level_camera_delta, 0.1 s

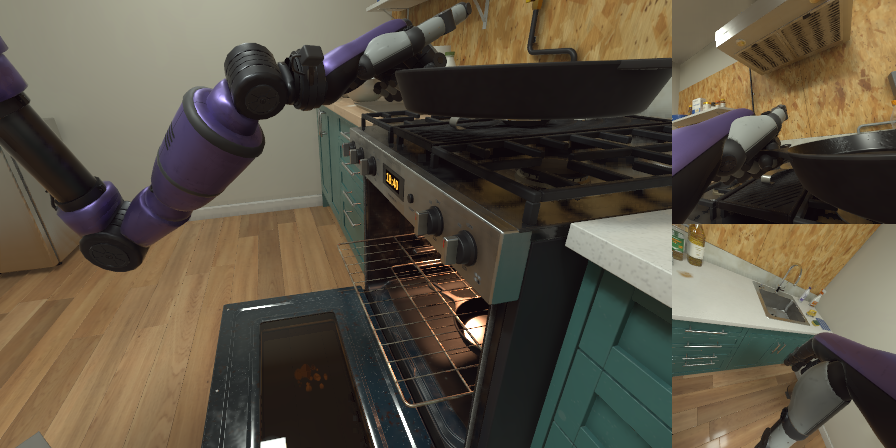R -134 -94 -68, 0 100 0, 83 0 -56, 168, tips 26 -19 216, 37 182 218, 7 183 219, -22 184 213, -49 181 180. L 198 71 645, 83 56 5, -42 69 -59, 0, tips 95 -175 136, 36 -61 121, 8 -73 110, -22 -81 104, -52 -85 100. Camera 748, -2 43 90, 100 5 0

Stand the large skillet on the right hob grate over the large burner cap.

R498499500 L537490502485482502500t500500500i503490487m501496495r500500499l500500500
